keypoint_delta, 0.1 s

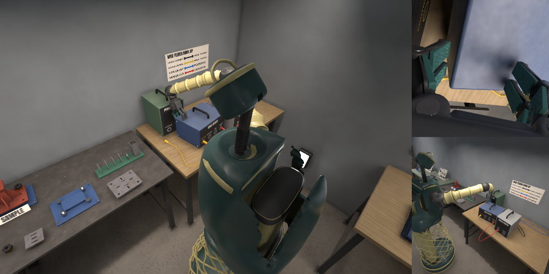R -190 924 1345, 29 95 -15, 74 -32 -59, 90. Base. Camera 1124, 1 64 77, 100 -1 0

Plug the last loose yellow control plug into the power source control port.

R505500496500501500500501500 B500500500
